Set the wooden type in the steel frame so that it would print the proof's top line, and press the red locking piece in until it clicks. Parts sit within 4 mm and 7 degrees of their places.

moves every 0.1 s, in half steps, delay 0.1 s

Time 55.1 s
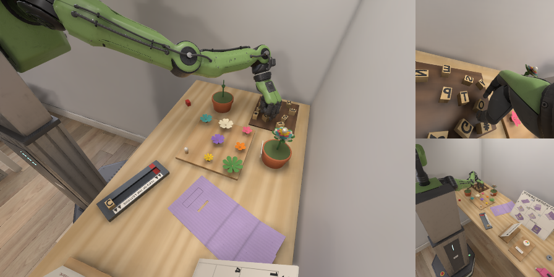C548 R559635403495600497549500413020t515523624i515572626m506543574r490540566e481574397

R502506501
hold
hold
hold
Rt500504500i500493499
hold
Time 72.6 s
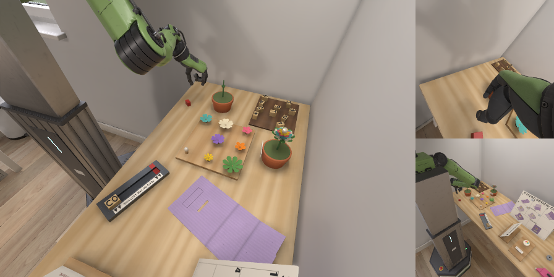C548 R490619445496600507600503508019t515523624i515571625m506543574r490540566e464550368

R539464546507470487500
R540468542505472487500
R543474534503474486500
R547480523499474485500
R555486513495474485500
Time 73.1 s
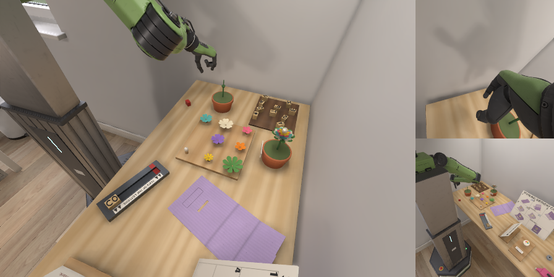C548 R500611456505599511594491532019t515523624i515571625m506543574r490540566e472544370

R560492504493476485500
R568500492490480486500
R576504482488482485500
R583504474484484484500
R587504465483484483500
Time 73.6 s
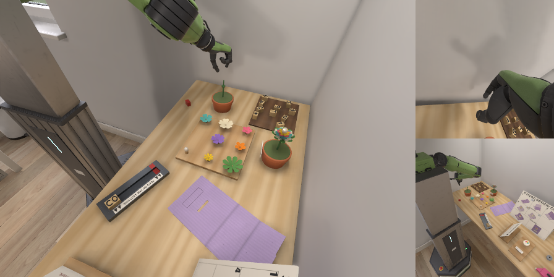C548 R518610455517598506584483552019t515523624i515571625m506543574r490540566e481533373

R587504457482486485500
R586502454482488485500
R586498450481490487500
R583494446483492488500
R583490446483492488500
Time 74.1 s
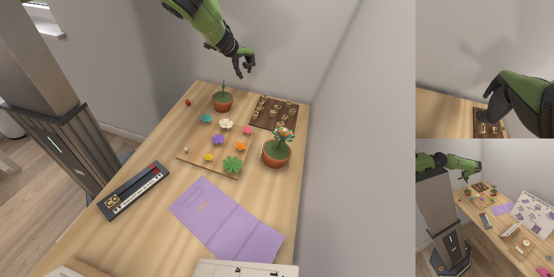C548 R542611442530595492574482565019t515523624i515571625m506543574r490540566e487524375

R581486446483492488500
R581478446483492488500
R580470448483490488500
R577464451483490488500
R576458453484488490500
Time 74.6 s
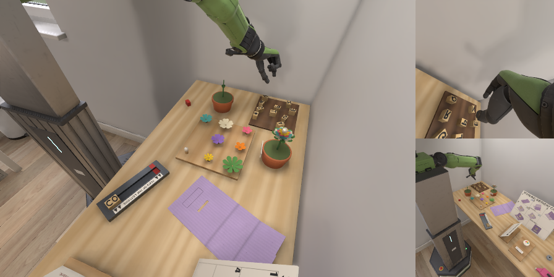C548 R567605425542588479565487575019t515523624i515571625m506543574r490540566e492515379

R575450456484486490500
R571444461486486491500
R565438472487484493500
R555434481491480497500
R542436496493478502500
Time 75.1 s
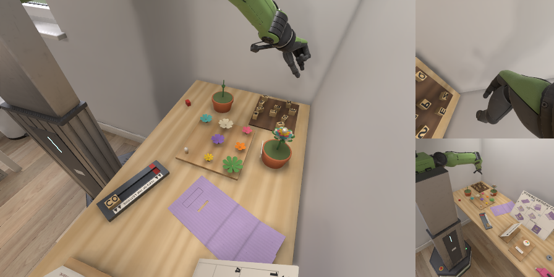C548 R585591415551582475554492584019t515523624i515571625m506543574r490540566e495509383

R528438510495478507500
R514442522499476510500
R503446529502476513500
R494452528501478515500
R489460526501480515500
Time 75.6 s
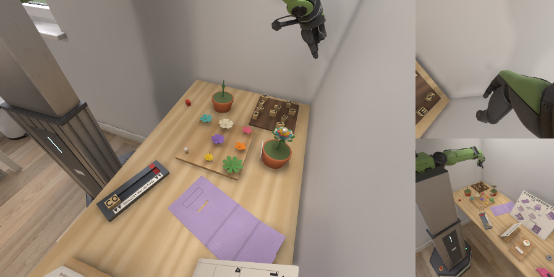C548 R592574419549586485533498594019t515523624i515571625m506543574r490540566e499499392

R486470521500484513500
R490478516499490510500
R495486509500494506500
R497494503
hold
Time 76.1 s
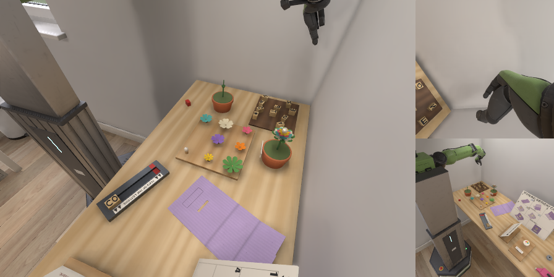C548 R589568424543590490523500597019t515523624i515571625m506543574r490540566e500496395

hold
hold
hold
R500502500
R500508500e500508500
R500518500e500518500
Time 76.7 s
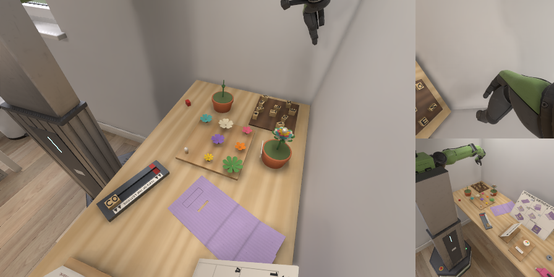C548 R589568424543590490522500597019t515523624i515571625m506543574r490540566e500496395

R500526500e500528500
R500534500e500534500
R500544500e500540500
R500550500e499546497
R502554501e499546497
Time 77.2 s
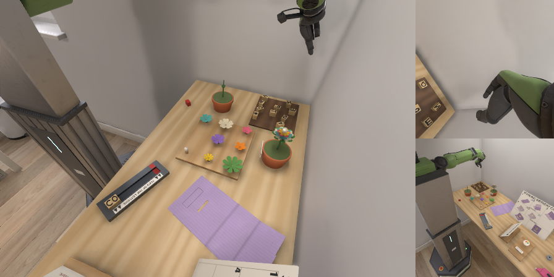C548 R589579423543590490522500597019t515523624i515571625m506543574r490540566e500507395

R502550501e499546497
R502544501e500544500
R502546501e500544500
R502546501e500544500
R502544501e500544500
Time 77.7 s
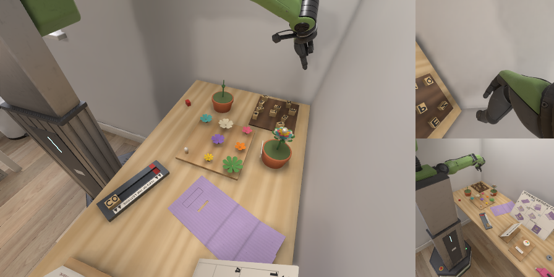C548 R589592423543590490523500597019t515523624i515571625m506543574r490540566e500520394

R502544501e500542500
R502544501e500544500
R502544501e500544500
R502544501e500544500
R502546501e500544500
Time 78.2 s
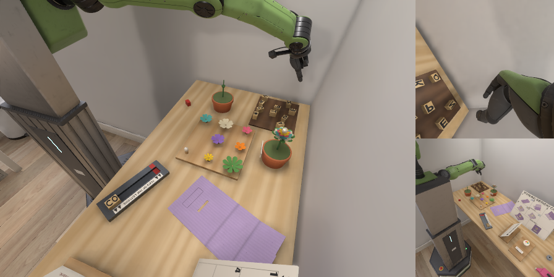C548 R589604423543590490523500597019t515523624i515571625m506543574r490540566e500532395

R502546501e500544500
R502546501e500544500
R502546501e500544500
R502546501e500544500
R502546501e500544500
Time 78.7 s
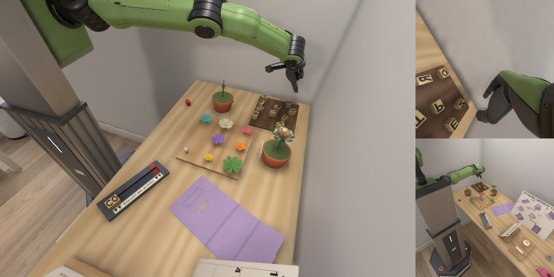C548 R589617423543590490523500597019t515523624i515571625m506543574r490540566e500545394

R502544501e500544500
R502544501e500544500
R502540501e499542502
R502534501e501540503
R502526501e501532503
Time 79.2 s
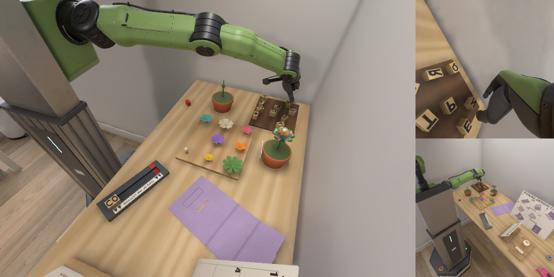C548 R589628424543590490523500597019t515523624i515571625m506543574r490540566e500555395

R500516500e500518500
hold
hold
hold
hold
R500506506499500497500
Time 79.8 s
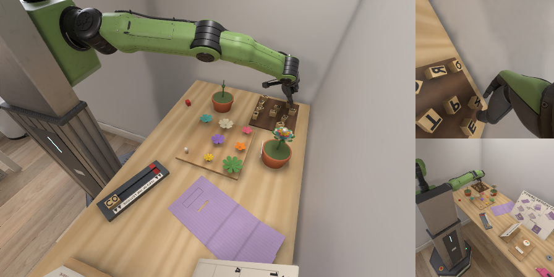C548 R589630424542590490522500597019t515523624i515571625m506543574r490540566e500559395

R498512512499502496500
R499518510498502493500
R499522504498502493500
R498520499498502493500
R500514500499502496500
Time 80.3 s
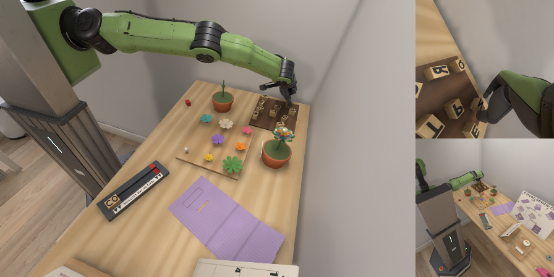C548 R589635425547588488524500597019t515523624i515571625m506543574r490540566e499560394

R499506502
hold
hold
hold
Rt500504500i500496500
hold
